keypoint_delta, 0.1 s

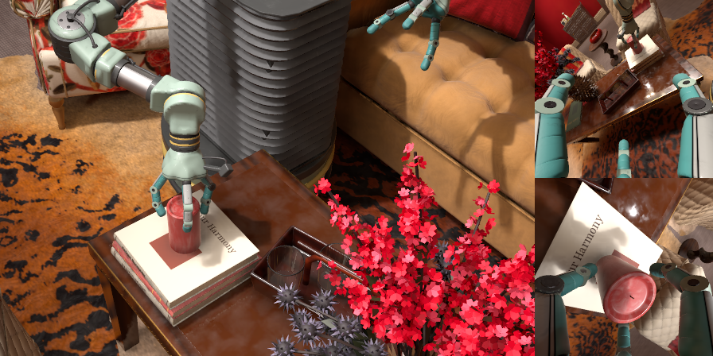R -123 1103 961, -1 92 -39, -75 -26 -61, 84, tips 0 -50 146, 43 24 146, -44 25 146. L 331 870 1280, -58 48 -66, -67 19 72, 142, tips 0 82 147, 71 -41 147, -71 -41 147. Camera 1690, 3 72 70, 100 -4 0

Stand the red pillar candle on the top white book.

R500499500503501503496498497t500498500i502501500m498501500 L500500500500500500500500500
